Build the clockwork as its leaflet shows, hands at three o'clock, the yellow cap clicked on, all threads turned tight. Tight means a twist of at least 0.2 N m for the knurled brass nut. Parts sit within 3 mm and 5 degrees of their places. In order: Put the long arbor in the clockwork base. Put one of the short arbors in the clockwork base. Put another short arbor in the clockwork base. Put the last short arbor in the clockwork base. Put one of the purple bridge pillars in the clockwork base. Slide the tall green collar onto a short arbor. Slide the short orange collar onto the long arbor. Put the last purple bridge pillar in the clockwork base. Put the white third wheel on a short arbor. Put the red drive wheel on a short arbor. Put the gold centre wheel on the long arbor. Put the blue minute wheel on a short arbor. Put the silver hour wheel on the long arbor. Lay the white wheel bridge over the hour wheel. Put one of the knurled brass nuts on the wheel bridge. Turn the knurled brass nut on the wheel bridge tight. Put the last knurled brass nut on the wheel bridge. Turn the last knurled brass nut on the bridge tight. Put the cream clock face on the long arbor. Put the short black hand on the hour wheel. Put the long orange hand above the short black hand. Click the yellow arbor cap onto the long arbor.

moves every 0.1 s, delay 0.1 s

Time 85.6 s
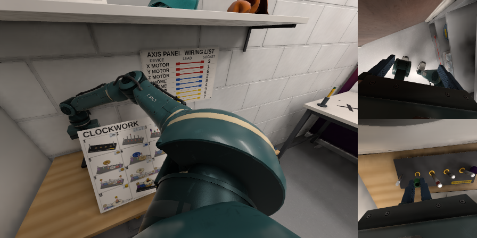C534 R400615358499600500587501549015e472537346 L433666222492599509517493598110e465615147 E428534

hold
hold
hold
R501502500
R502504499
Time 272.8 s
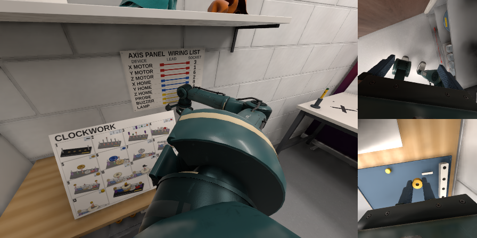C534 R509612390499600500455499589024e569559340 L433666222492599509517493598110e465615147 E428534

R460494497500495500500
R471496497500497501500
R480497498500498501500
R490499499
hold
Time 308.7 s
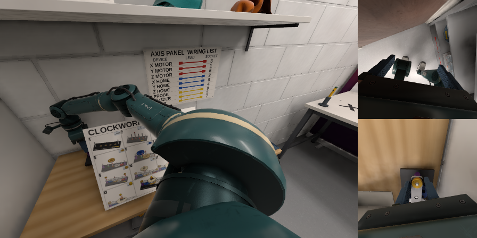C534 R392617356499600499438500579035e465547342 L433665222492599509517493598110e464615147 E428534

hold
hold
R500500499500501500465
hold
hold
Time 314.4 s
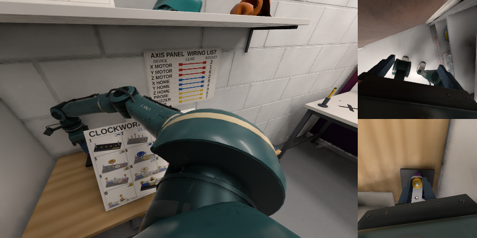C534 R392618355499600499442500581025e465548341 L433667222492599509517493598110e465615147 E428534

R499500500500504500500
R499500500500521500500
R499500500501541501500
R499500501501551501500e500498501
R499500501501553500500
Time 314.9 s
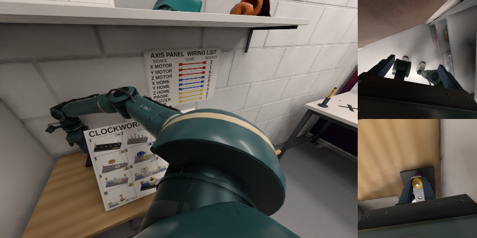C534 R392619355499600500467500595025e465548341 L433667222492599509517493598110e465615147 E428534

R499500501501554500500
R499500501501554501500e499495500
R499500501502554501500
R499500501502554500500
R500500501501555500500
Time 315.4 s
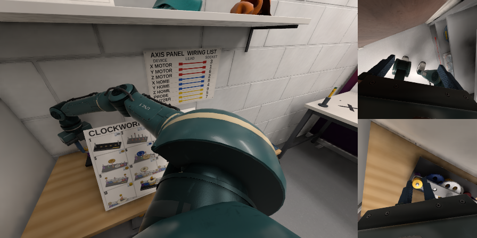C534 R392618355499600500558500582025e464546341 L433666222492599509517493598110e465615147 E428534

R500500500501555500500e498496498
R501500500501554500500
R500500500501555500500
R500500500501555500500
R500500500501555500500e497498498
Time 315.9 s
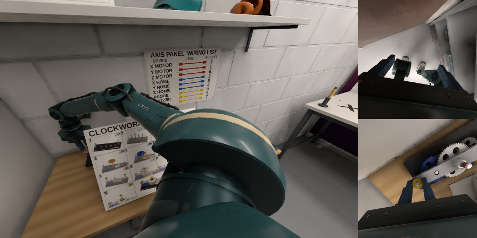C534 R392618356500600501600500500025e463545340 L433666222492599509517493598110e465615147 E428534

R500500500501556500500
R500500500501555500500
R500500500500554501500e498497498 Le499500500
R500500500500552500500
R500500500501534500500
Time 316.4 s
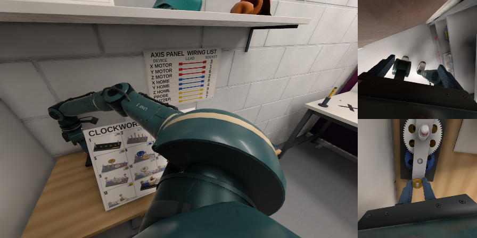C534 R392618355501600501565500424025e462544339 L433666222492599509517493598110e465615147 E428534

hold
hold
hold
hold
R500500501500501500511
hold
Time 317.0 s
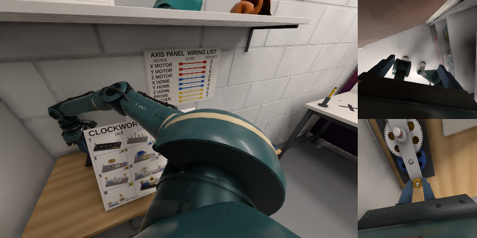C534 R392618355501600500531500405024e462544339 L433666222492599509517493598110e465615147 E428534

hold
hold
R500493499
R500480500
R506468503500499500506
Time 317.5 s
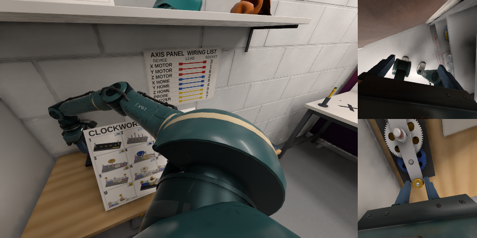C534 R392617355501600500530500405035e462543339 L433666222492599509517493598110e465615147 E428534

R518465507500498500500
R532470513500497500500
R545479518499497500500e546479530
R552488521499497500500e552484529
R554492522499497500500
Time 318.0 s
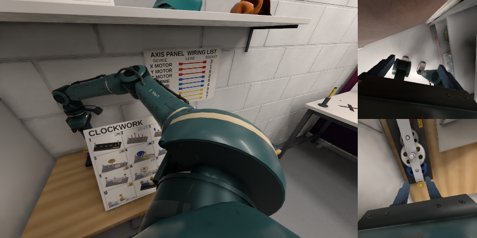C534 R404602360501600501534500406041e477532349 L433666222492599509517493598110e465615147 E428534

R554495522500496499500
R554496522500496499500e554509519
R554497521500496500500e555512515
R554497522499497500500
R553497522499497499500
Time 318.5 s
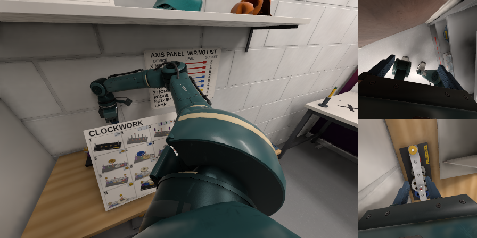C534 R432599372500600501540501408041e506533360 L433666222492599509517493598110e465615147 E428534

R553496522500497499500
R554496522500496500500
R554497522500496500500
R554498522500497499500
R553497522500497499500
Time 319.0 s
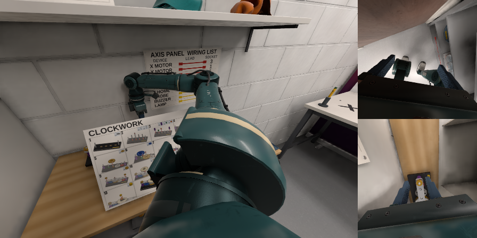C534 R460597383500600501545501411041e532542360 L433666222492599509517493598110e465615147 E428534

R553497522499497500500
R554498522499496500500e533524486
R554500521500496499500e529524485
R554502520500497499500
R554504519500497500500
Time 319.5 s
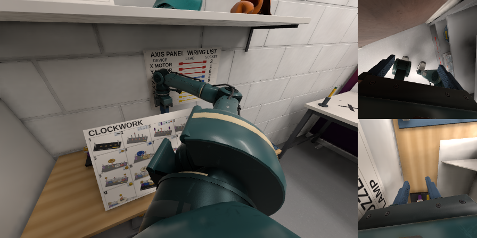C534 R486596394499600500551500414041e551554354 L433666222492599509517493598110e465615147 E428534

R556507518500497500500
R556510515500496499500
R555512513500496499500
R555512511501497500500
R555513509501497500500
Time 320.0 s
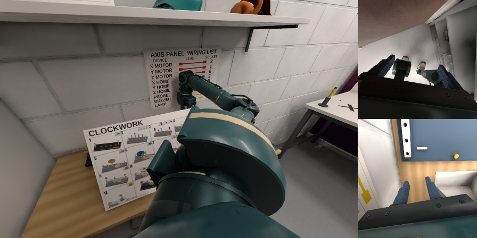C534 R517601403500600500556500417041e563561345 L433666222492599509517493598110e465615147 E428534

R556514507500497500500
R555514505500496500500
R556514502500496500500
R557513501500497499500
R556513500500497499500
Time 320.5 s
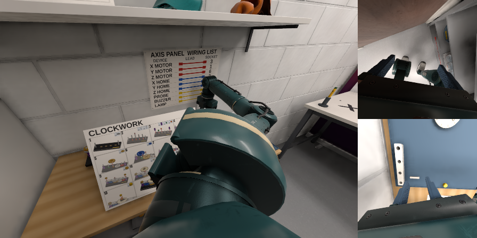C534 R543607406499600500561501421041e573563336 L433666222492599509517493598110e465615147 E428534

R556514499500497500500
R557515498500496500500e508502489
R556515499500496500500e504503492
R552516499501497500500
R547518499500497500500
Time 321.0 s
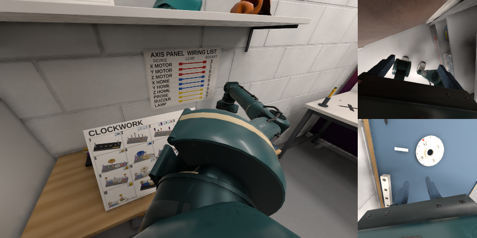C534 R575615406499600500566501425041e577563330 L433666222492599509517493598110e465615147 E428534

R536518499
R522517500500498499500
R510512501
R504506501
hold
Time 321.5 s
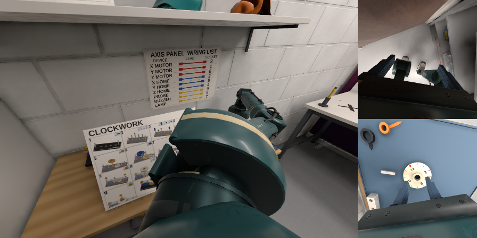C534 R592624405499600500569501428041e576564332 L433666222492599509517493598110e465615147 E428534

hold
hold
R499507500
R499514499
R499517499
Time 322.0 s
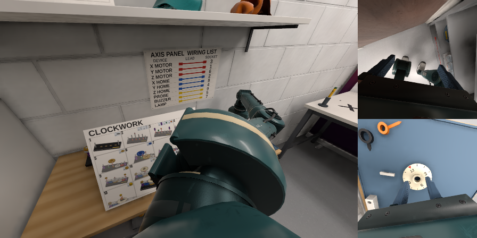C534 R592625405499600500569501428041e575564332 L433666222492599509517493598110e465615147 E428534

R500514500
R500509500
hold
hold
R500500500500500500460
hold
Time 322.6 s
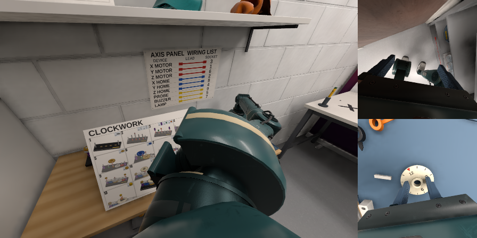C534 R592631405499600500569501428041e574567332 L433666222492599509517493598110e465615147 E428534

hold
hold
hold
hold
hold
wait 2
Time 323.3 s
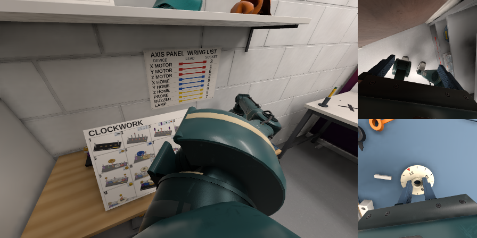C534 R592631405499600500569501428026e574567332 L433666222492599509517493598110e465615147 E428534

hold
R500493500
R499485501
R494477505500498500500
R486474510500495500500
R471476515500494500500
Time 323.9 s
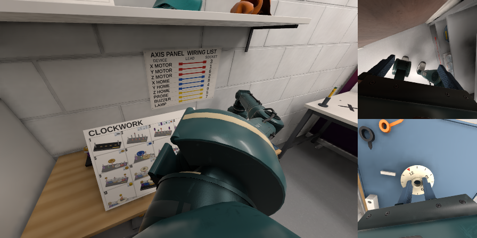C534 R590624407499600500570501429026e575565332 L433666222492599509517493598110e464615147 E428534

R458481516500493500500
R449484512500493500500
R446485506500493501500
R445486500500493501500
R445486497500492501500
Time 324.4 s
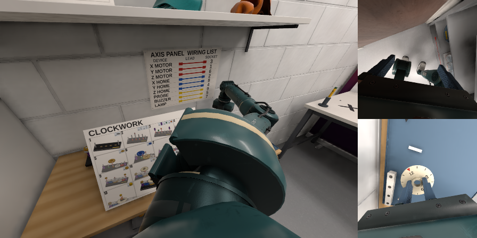C534 R569615412499600501578501437026e572562336 L433666222492599509517493598110e465615147 E428534

R445485494500492500500
R445484492500492500500
R445485490499493500500
R446485489499493501500
R446485488500493501500e488497512
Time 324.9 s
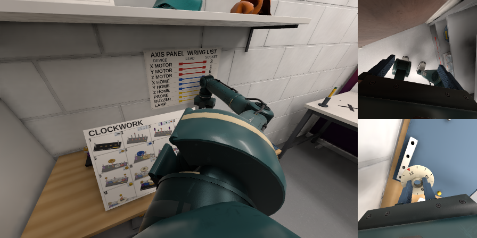C534 R538607408499600500586501449026e570560339 L433666222492599509517493598110e465615147 E428534

R446485486500492501500e487497512
R447486485500492500500e484496514
R447486485500492500500e482495515
R446488484499493500500
R446490483499493501500
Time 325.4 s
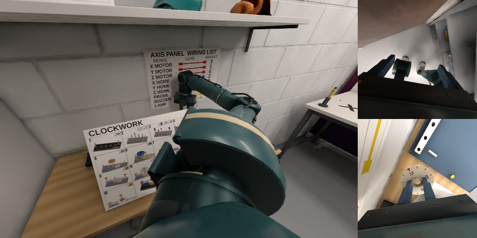C534 R510599401499600501592501462026e563558346 L433666222492599509517493598110e465614147 E428534

R446493483500493501500
R447496482500493500500
R446498481500492500500
R447500481500492500500
R446501480500492501500
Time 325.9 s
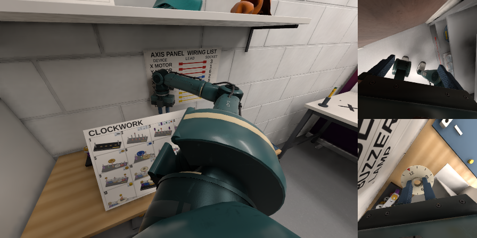C534 R485596393500600500596500473026e550551355 L433666222492599509517493598110e465615147 E428534

R446502480500493501500
R447502480500493501500
R447502480500493500500
R447501479500493500500e455482505
R447502479500492500500e451483503
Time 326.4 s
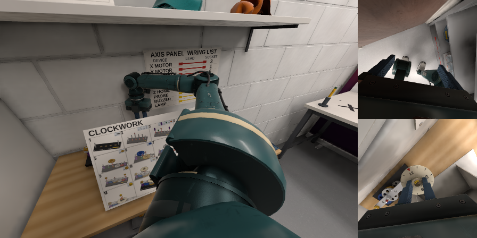C534 R454597381500600500599500487026e530542361 L433666222492599509517493598110e464615147 E428534

R447501479500492501500e453484499
R447503478500492501500
R447503479500493501500
R449506479500493500500
R457512481500493500500
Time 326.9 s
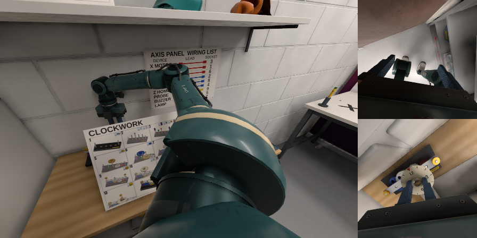C534 R427599370499600500600501501026e504535360 L433666222492599509517493598110e465615147 E428534

R467517486500494501500
R482517492
R494515498
R500509500
hold
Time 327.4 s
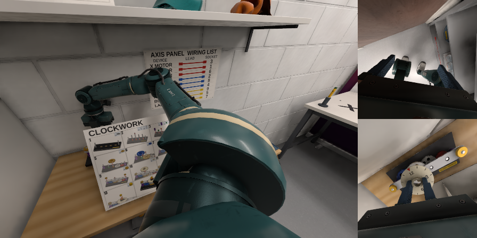C534 R415606365499600500600501507026e489537356 L433666222492599509517493598110e465615147 E428534

hold
hold
R500510501
R500519500
R501519500e497504499
R500511500
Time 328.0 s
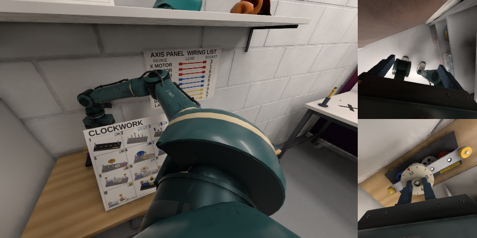C534 R415609365499600500600501507026e488539356 L433666222492599509517493598110e465615147 E428534

R500504500
hold
hold
hold
R500503500
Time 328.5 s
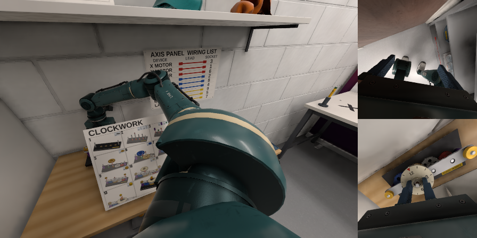C534 R415613365499600500600501507026e488539356 L433666222492599509517493598110e465615147 E428534

R500506500
R500507500
R500506500
R500504500
hold
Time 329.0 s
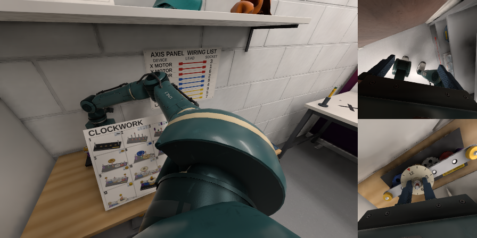C534 R415616365499600500600501507026e488540356 L433666222492599509517493598110e464615147 E428534

hold
R500501500
R500499500
R500499500500499500500
R500499500501497500500
R500500499
R500501499
R500502500500501500500
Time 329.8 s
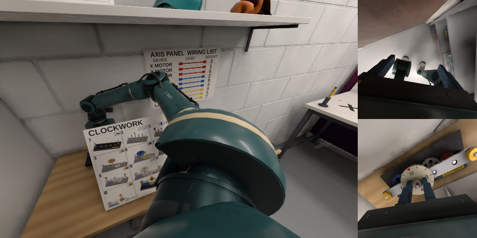C534 R415615365499600501600501510026e488540356 L433666222492599509517493598110e465615147 E428534

R500502500500503500500
R500502500500504500500
R500502500500505500500
R500502500500504500500
R500501500500503500500
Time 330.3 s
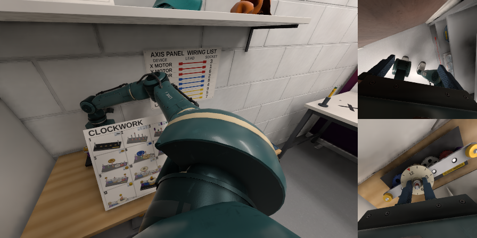C534 R415616365499600500600501504026e488540356 L433666222492599509517493598110e465615147 E428534

R500500501500500500500
R500500501500498500500
hold
hold
R500503500
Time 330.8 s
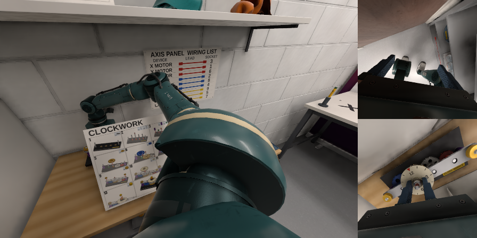C534 R415616365499600500600501506026e488541356 L433666222492599509517493598110e465615147 E428534

R500505500
hold
hold
R499501500
R499500500500500500511
hold
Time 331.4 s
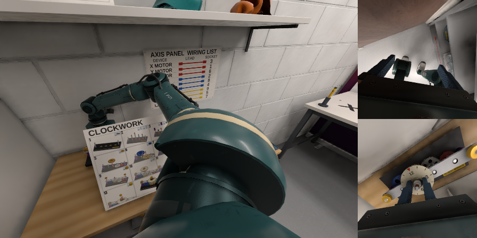C534 R415617365499600500600501506026e487541356 L433666222492599509517493598110e464615147 E428534

hold
R500500500
R500499500
R500492500
R500483500
R500474500
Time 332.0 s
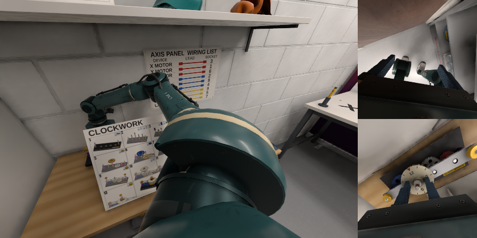C534 R415616365499600500600501506037e488540356 L433666222492599509517493598110e465615147 E428534

R503471501500500500503e505485501
R514472506500499500500e516486505
R527476512
R541483518500498500500
R548490520
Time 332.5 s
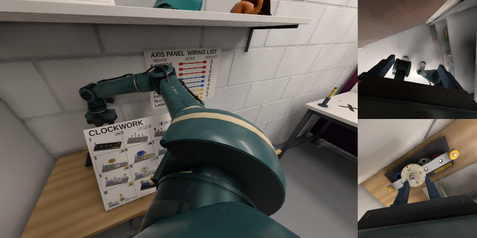C534 R421602367499600501600501507040e495535358 L433666222492599509517493598110e465615147 E428534

R552494522499498499500
R552495522499498499500
R552496522500498499500
R552496523500498500500
R552497523500498500500
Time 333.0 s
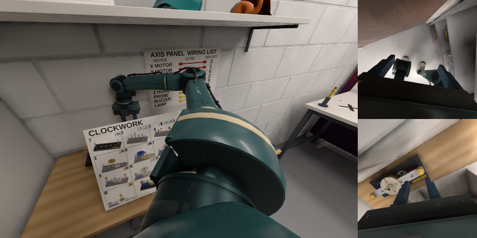C534 R447599378499600500599501510040e521539362 L433666222492599509517493598110e465615147 E428534

R552496522500498500500
R553497522500498499500
R552497522500498499500
R551498522e531518488
R551498522500498499500
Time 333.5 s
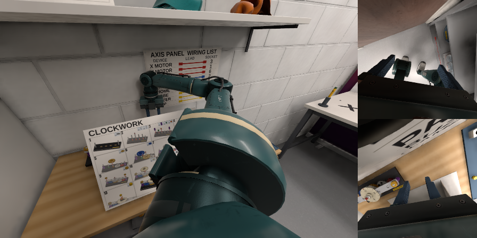C534 R474597390499600500599501514040e543547358 L433666222492599509517493598110e465615147 E428534

R551501522
R552504522500498500500
R551509522500498500500
R551513522e517513488
R549517521500498499500
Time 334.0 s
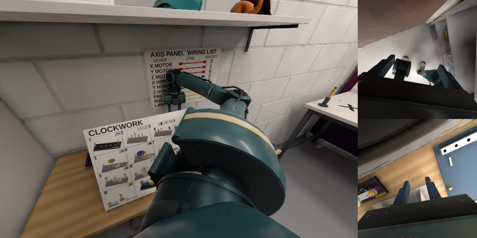C534 R501598401498600500598502518040e557554351 L433666222492599509517493598110e464615147 E428534

R548521521
R548523521500498499500
R547524520501498500500
R547525520501498500500
R547525520
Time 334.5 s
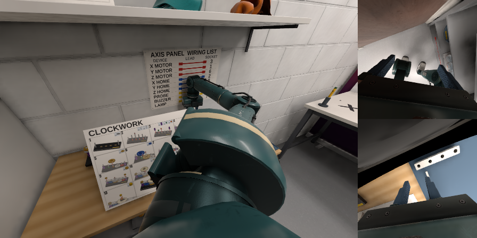C534 R526609412499600500598501521040e563558346 L433666222492599509517493598110e465615147 E428534

R542522518500498499500e496504502
R537519516
R527514513501499500500
R518509509
R508504504
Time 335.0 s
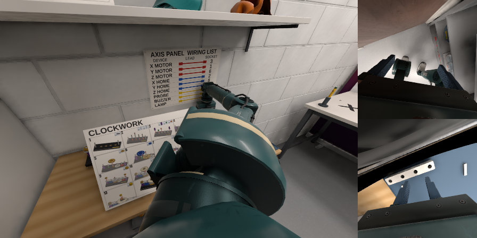C534 R547620421499600500597501523040e561559347 L433666222492599509517493598110e465615147 E428534

hold
hold
R500500500 B498498500
B492493500
B484487500
